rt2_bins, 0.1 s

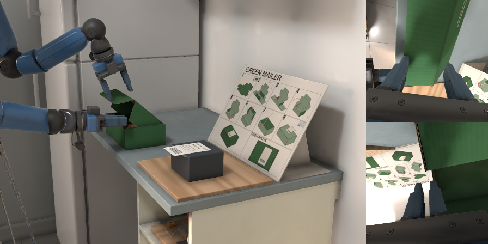R 470 -105 948, 100 -1 -9, 1 100 2, 14. L 489 -30 1026, 35 0 -94, 94 0 35, 64. Base. Camera 21 -1518 1350, 41 87 -27, 90 -43 0

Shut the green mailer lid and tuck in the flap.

0 139 126 127 126 120 131 217 128 128 128 128 128 128 81 128 128 128
